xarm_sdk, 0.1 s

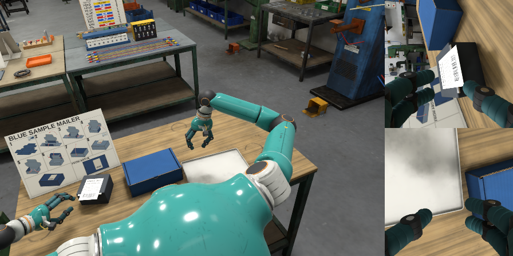R 465 -223 998, 7 21 -98, 17 96 22, 36, tips 0 -28 145, 12 26 146, -12 26 146. L 429 330 946, 56 -73 -40, -23 32 -92, 31, tips 0 25 146, 12 -24 146, -12 -24 147. Base. Camera -356 87 1739, 76 -27 -59, -38 -92 -7
right.set_servo_cartesian([465.3, -222.7, 997.8, 167.5, 1.5, 169.4])
right.set_gripper_position(245)
right.move_thumb(0.0, -27.5, 145.5)
right.move_index(11.5, 25.9, 146.4)
right.move_middle(-11.5, 26.0, 146.3)
left.set_servo_cartesian([429.1, 329.5, 945.9, -113.3, 0.4, -142.7])
left.set_gripper_position(210)
left.move_thumb(0.0, 24.6, 145.5)
left.move_index(11.5, -23.8, 146.5)
left.move_middle(-11.5, -23.5, 146.5)
base.move(0.0, 0.0, 0.0)

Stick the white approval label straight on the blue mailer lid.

right.set_servo_cartesian([465.7, -222.5, 999.3, 167.5, 1.7, 169.4])
right.set_gripper_position(250)
right.move_thumb(0.0, -27.8, 145.5)
right.move_index(11.5, 26.3, 146.5)
right.move_middle(-11.5, 26.9, 146.5)
left.set_servo_cartesian([437.1, 326.4, 921.8, -110.2, 0.5, -141.5])
left.set_gripper_position(213)
left.move_thumb(0.0, 24.8, 145.3)
left.move_index(11.5, -24.1, 146.6)
left.move_middle(-11.5, -23.8, 146.6)
base.move(0.1, 0.0, 0.0)
